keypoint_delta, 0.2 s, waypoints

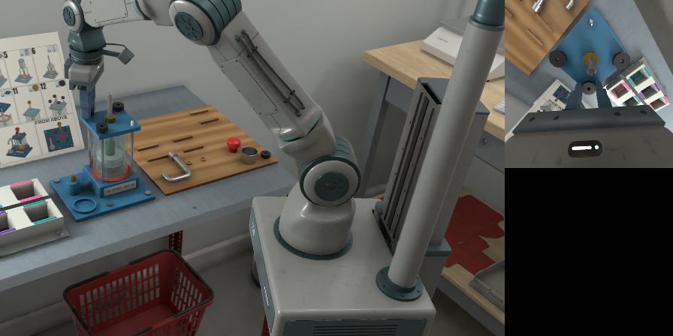R -287 701 1237, 0 100 0, -5 0 -100, 25. Base. Camera 1750, 6 55 83, 99 -12 0

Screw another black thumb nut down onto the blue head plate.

R501499501491500515511500486
